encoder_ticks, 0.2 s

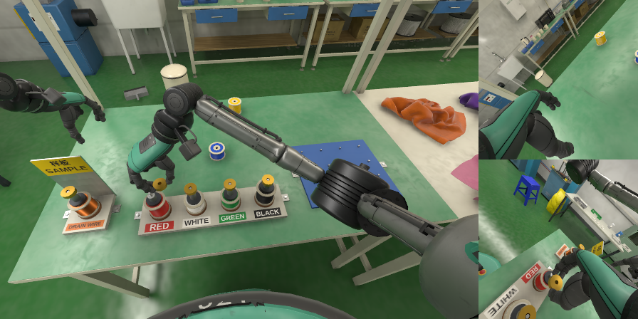R joints 50 5 -55 87 68 -83 -41, 383 139 153, -1 -1 -100, -25 97 0, 24, tips 14 26 124, 24 65 126, 6 65 125, -10 42 56, -22 41 51. L joints 46 54 -36 84 65 -62 -2, 585 344 169, 1 0 -100, -96 29 -1, 74, tips 15 -2 125, 23 -91 125, 7 -91 125, -10 -40 66, -22 -39 59. Torso joints 338. Base. Head -8 49. Camera 96 -10 570, 62 -9 -78, -13 -99 1
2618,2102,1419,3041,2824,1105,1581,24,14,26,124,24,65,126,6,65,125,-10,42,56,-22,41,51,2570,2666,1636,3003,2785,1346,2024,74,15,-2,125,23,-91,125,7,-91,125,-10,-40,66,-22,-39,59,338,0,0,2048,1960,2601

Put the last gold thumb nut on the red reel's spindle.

2634,2043,1399,2954,2828,1122,1519,9,15,44,119,23,56,123,6,56,122,-10,43,56,-21,41,52,2570,2666,1636,3004,2784,1345,2025,74,15,-2,125,23,-91,125,7,-91,125,-10,-40,66,-21,-39,59,338,0,0,2048,1959,2600
